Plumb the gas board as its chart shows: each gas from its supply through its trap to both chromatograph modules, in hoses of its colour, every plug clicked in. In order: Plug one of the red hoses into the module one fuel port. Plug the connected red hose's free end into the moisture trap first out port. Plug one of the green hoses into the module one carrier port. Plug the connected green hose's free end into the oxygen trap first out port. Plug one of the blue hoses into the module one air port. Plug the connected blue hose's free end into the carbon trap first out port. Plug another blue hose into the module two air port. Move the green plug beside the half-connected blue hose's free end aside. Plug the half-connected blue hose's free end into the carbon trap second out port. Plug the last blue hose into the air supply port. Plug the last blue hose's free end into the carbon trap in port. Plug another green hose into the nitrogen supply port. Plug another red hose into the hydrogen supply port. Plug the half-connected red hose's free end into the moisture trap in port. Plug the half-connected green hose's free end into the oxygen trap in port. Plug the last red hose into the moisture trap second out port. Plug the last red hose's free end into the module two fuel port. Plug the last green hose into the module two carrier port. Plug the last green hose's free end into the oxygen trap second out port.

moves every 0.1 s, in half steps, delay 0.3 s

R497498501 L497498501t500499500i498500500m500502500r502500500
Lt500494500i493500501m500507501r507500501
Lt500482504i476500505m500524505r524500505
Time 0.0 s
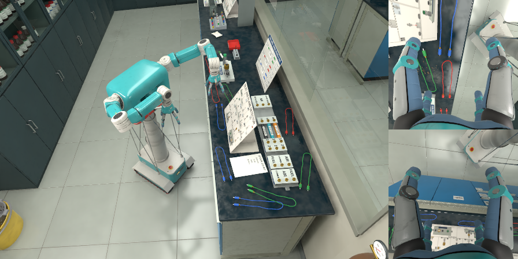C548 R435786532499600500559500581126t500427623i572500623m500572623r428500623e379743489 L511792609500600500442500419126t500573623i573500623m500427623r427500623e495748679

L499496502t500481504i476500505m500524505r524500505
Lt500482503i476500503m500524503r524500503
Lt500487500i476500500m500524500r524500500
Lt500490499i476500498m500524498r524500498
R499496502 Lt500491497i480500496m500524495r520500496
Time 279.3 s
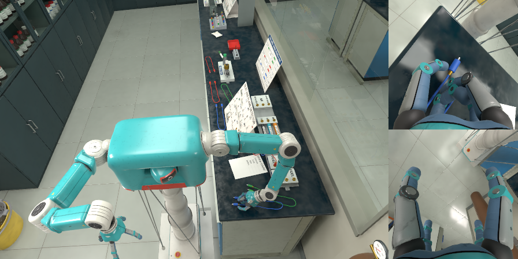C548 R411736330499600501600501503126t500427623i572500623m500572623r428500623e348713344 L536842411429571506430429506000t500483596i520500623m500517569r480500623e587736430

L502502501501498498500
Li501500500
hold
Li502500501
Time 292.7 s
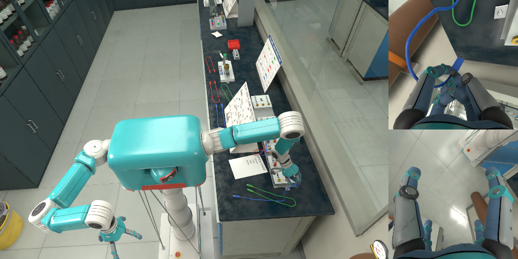C548 R411736330499600501600501503126t500427623i572500623m500572623r428500623e348714344 L610806425551575457455565561000t500483596i510500623m500516569r494500622e582697426

L488540564487472501500
L491552546
L495552526
L498544510
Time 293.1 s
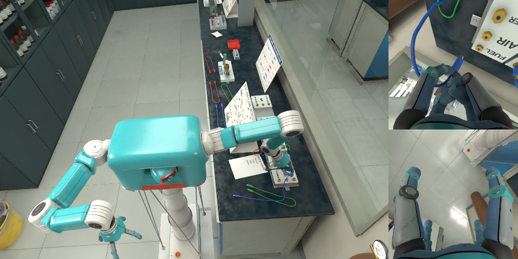C548 R411736330499600501600501503126t500427623i572500623m500572623r428500623e348713344 L608811442562571466438571534000t500483596i510500623m500517569r494500622e585705436

L499524502
hold
hold
hold
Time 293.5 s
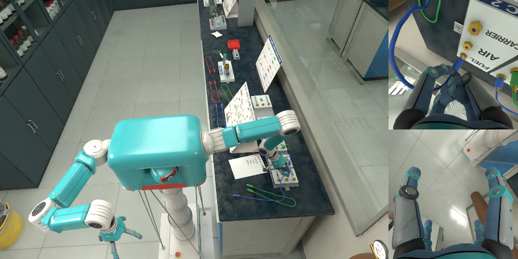C548 R411736330499600501600501503126t500427623i572500623m500572623r428500623e348714344 L608820445562570466438571534000t500483596i510500623m500516569r494500622e585714444

L501504498
L500510496
L499512497
L500514500
hold
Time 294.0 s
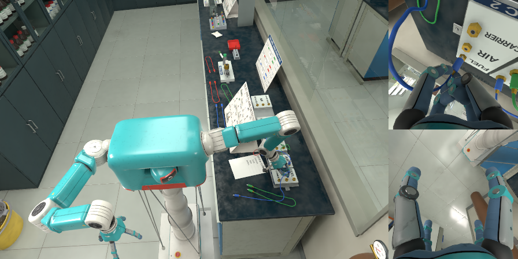C548 R411736330499600501600501503126t500427623i572500623m500572623r428500623e348714344 L608821445562570466438571534000t500483596i510500623m500517569r494500622e585715445

hold
L500498500
hold
hold
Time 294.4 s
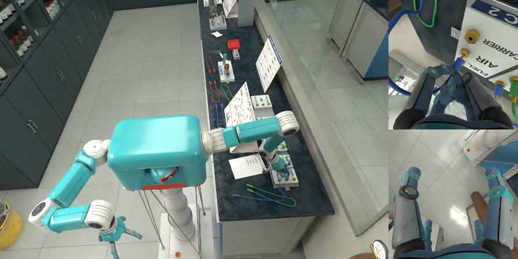C548 R411736330499600501600501503126t500427623i572500623m500572623r428500623e348713344 L608823445562570466438571534000t500483596i510500623m500517569r494500622e585716446

L499500502
L499502502
L499504502
L499504502
L499504502
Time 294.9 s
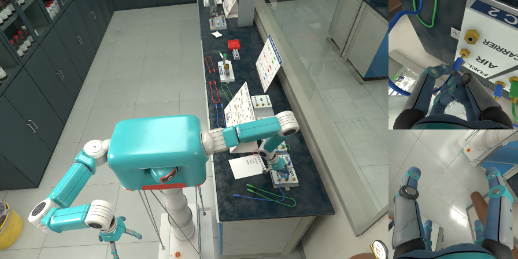C548 R411736330499600501600501503126t500427623i572500623m500572623r428500623e348713344 L608824445562570466438571534000t500483596i510500623m500516569r494500622e585717446

L498504499
hold
L499502502
Li495500501r500500502
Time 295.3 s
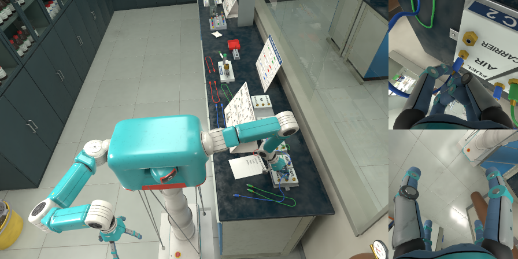C548 R411736330499600501600501503126t500427623i572500623m500572623r428500623e348713344 L607825445562570466439571534000t500483596i510500623m500517569r493500622e585718447

Li490500499
Lr499500503
Li489500497r502500500
L502506501i491500496r506500497
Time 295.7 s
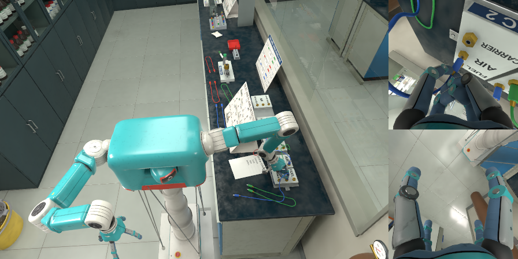C548 R411736330499600501600501503126t500427623i572500623m500572623r428500623e348713344 L607825445562570466439571534000t500483596i507500624m500516569r491500625e585718447

L500510500i493500495r510500494
L499512502
L499514502i507500500
L499516502i510500500
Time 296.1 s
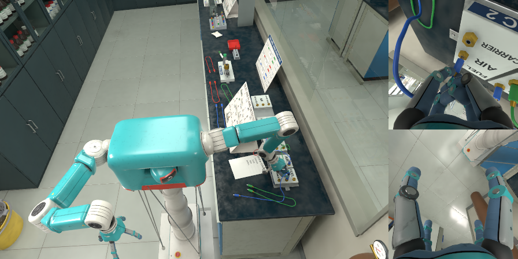C548 R411736330499600501600501503126t500427623i572500623m500572623r428500623e348713344 L608825445563570465439572534000t500483596i504500624m500516569r488500626e585718447

L499518502i509500500
L500520500i505500500
L500520500i498500501
L500520500i490500500
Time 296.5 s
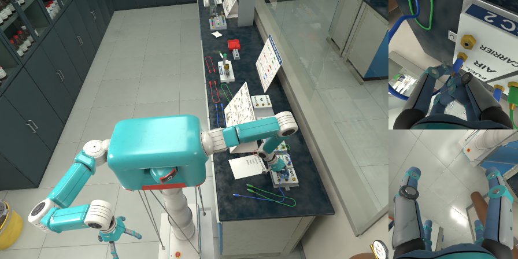C548 R411736330499600501600500503126t500427623i572500623m500572623r428500623e348714344 L607827445563570465439572534000t500483596i513500623m500517569r495500622e585720448

hold
hold
Li488500498
Li487500497
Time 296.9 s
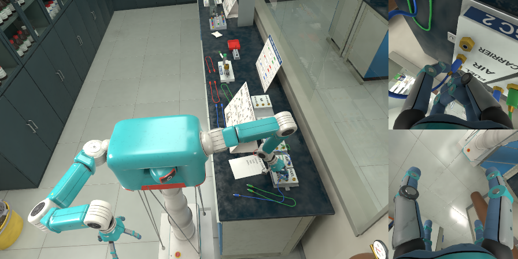C548 R411736330500600501600500503126t500427623i572500623m500572623r428500623e348714344 L607827445563569465439572534000t500483596i513500625m500516569r494500622e585721449

Li486500496
L503510503i483500492
L503502503i483500490
L503498503
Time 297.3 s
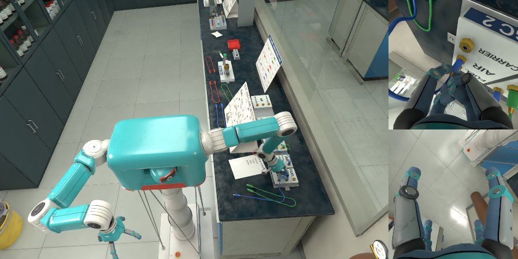C548 R411736330500600501600500503126t500427623i572500623m500572623r428500623e348714344 L607827444563569465439572534000t500483596i509500626m500517569r491500624e585721449

L505496504
L502494505i500500498
L502496505i503500499
Li504500499
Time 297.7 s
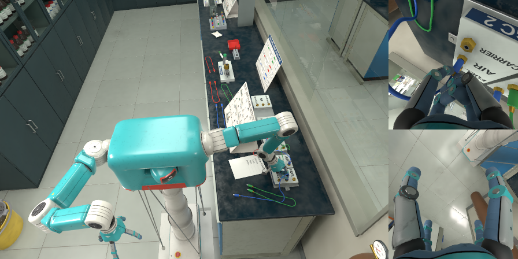C548 R411736330499600501600501503126t500427623i572500623m500572623r428500623e348714344 L607827444562570465438571534000t500483596i507500624m500517569r491500624e585719448

Li500500497r507500496
Li496500496r506500496
Li491500496
Li507500499r490500500
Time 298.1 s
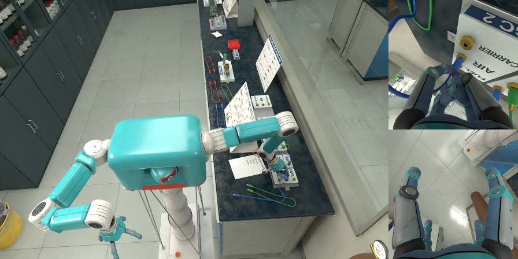C548 R411736330499600501600501503126t500427623i572500623m500572623r428500623e348713344 L607827445562570466438571534000t500483596i511500623m500516569r495500622e585719448

Li510500499
Lr490500500
Li508500502r488500501
Li503500502r493500501
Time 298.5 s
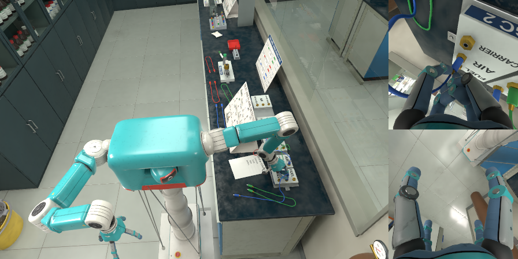C548 R411736330499600501600501503126t500427623i572500623m500572623r428500623e348713344 L607826445562570466438571534000t500483596i514500622m500517569r490500622e585719448

Li500500501r496500501
hold
hold
hold
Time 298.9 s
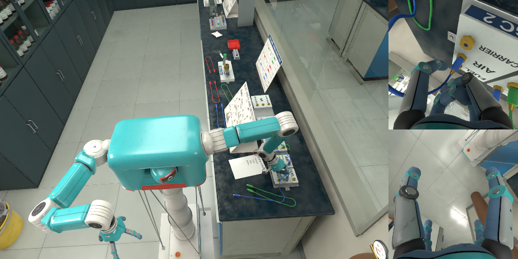C548 R411736330499600501600501503126t500427623i572500623m500572623r428500623e348713344 L607826445562570466438571534000t500483596i520500623m500517569r480500623e585719448

hold
L488480508
L473462517
L463450521503500503500
L462448519506500511500
L468464498513500527500
L476486475522500542500
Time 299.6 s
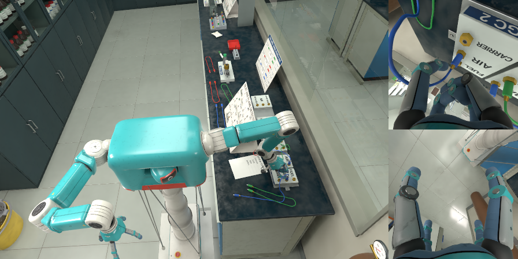C548 R411736330499600501600501503126t500427623i572500623m500572623r428500623e348713344 L603821447562571466438571534000t500483596i520500623m500517569r480500623e585714445

L486506457523500544500
L492520447522500542500
L492526447519500538500
L487526449519500538500
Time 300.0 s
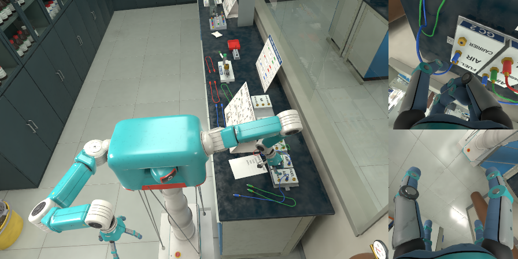C548 R411736330499600501600501503126t500427623i572500623m500572623r428500623e348713344 L596817444540589478422546542000t500483596i520500623m500517569r480500623e584702432

L477524451520502539500
L468522456522502542500
L465516470519500536500
L463512480517500531500
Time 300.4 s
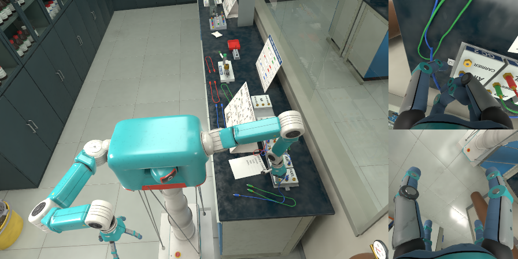C548 R411736330499600501600501503126t500427623i572500623m500572623r428500623e348713344 L592823432513599492413515547000t500483596i520500623m500517569r480500623e583699428

L457510484517500533500
L449506483519500538500
L442504484522500542500
L444498489524502545500
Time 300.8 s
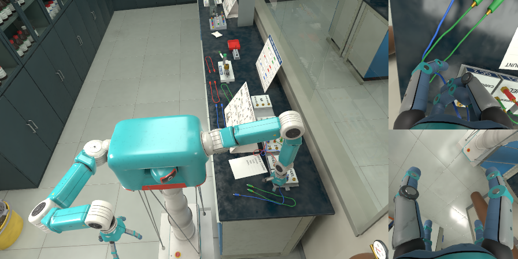C548 R411736330499600501600501503126t500427623i572500623m500572623r428500623e348713344 L585826428491599505413490548000t500483596i520500623m500517569r480500623e584702430

L450490494526502546500
L456488501526500548500
L461496505524500545500
L468520510515500530500e506570507
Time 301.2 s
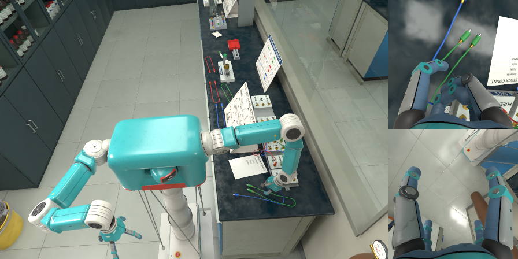C548 R411736330499600501600501503126t500427623i572500623m500572623r428500623e348714344 L573827425460589521422455543000t500483596i520500623m500517569r480500623e586711433

L474544511507500514500
L481548509
L488538508502502501500
L494520504
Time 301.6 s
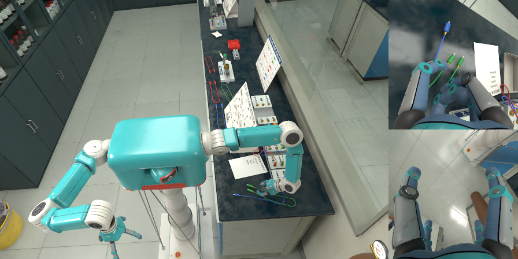C548 R411736330499600501600501503126t500427623i572500623m500572623r428500623e348713344 L564829427438572533437430534000t500483596i520500623m500517569r480500623e587725435

L497504503500500500500
L499498502
hold
Li496500500r503500500
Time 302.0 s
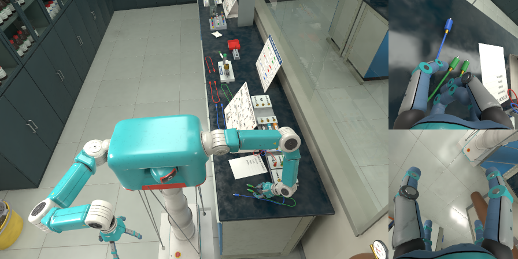C548 R411736330499600501600501503126t500427623i572500623m500572623r428500623e348713344 L562836428438571534438429534000t500483596i520500623m500517569r480500623e587731435

hold
Lr503500500
hold
hold
hold
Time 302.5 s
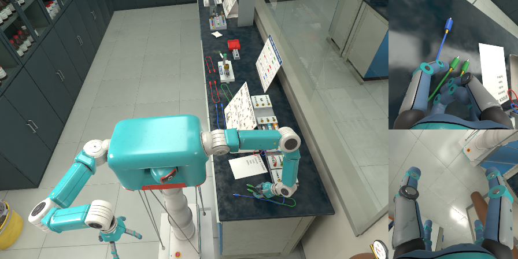C548 R411736330499600501600501503126t500427623i572500623m500572623r428500623e348713344 L562836428438571534438429534000t500483596i517500623m500517569r483500623e587731435

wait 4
L495502507
L491506511
L491512511
L494516508
L495518507
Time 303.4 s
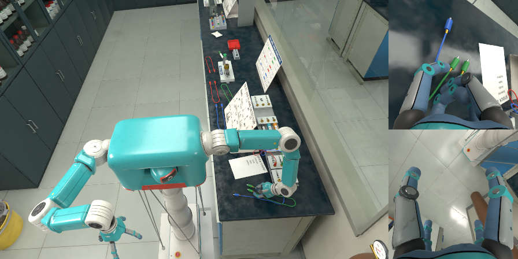C548 R411736330499600501600501503126t500427623i572500623m500572623r428500623e348713344 L561837428438571534438429534000t500483596i516500623m500517569r483500623e587732436

L497520503
L499518502
L499514502
hold
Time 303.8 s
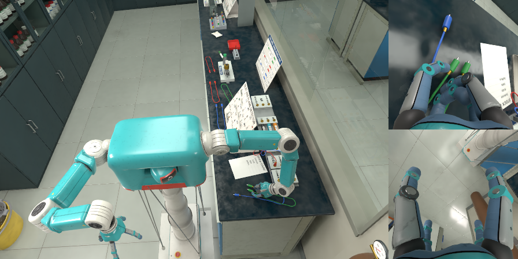C548 R411736330499600501600501503126t500427623i572500623m500572623r428500623e348713344 L560841430438571534438429534000t500483596i516500623m500517569r483500623e586736436

hold
hold
Li501500501r500500501
L499498502
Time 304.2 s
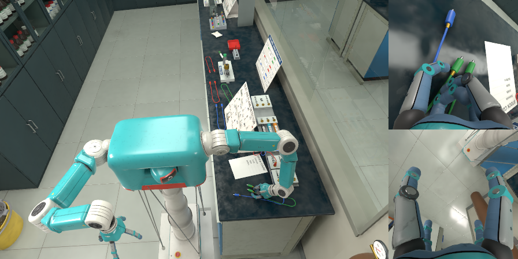C548 R411736330499600501600501503126t500427623i572500623m500572623r428500623e348713344 L560843430438571534438429533000t500483596i516500623m500517569r483500623e586738437

hold
Lr500500501
hold
Li492500500r508500500
Li490500500r510500500
Lr510500500
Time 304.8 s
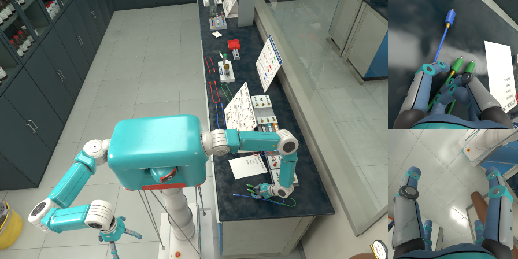C548 R411736330499600501600501503126t500427623i572500623m500572623r428500623e348713344 L560843430438571534438429534000t500483596i517500624m500517569r484500624e586738437

L498500499498500499500r510500499
Lr512500497
Lr512500495
Lr511500493
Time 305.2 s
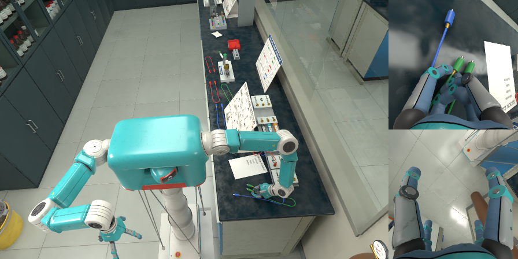C548 R411736330499600501600501503126t500427623i572500623m500572623r428500623e348713344 L560843430438571534438429534000t500483596i509500625m500517569r492500625e586737437

Lr504500496
Lr497500499
Lr495500500
Lr495500499
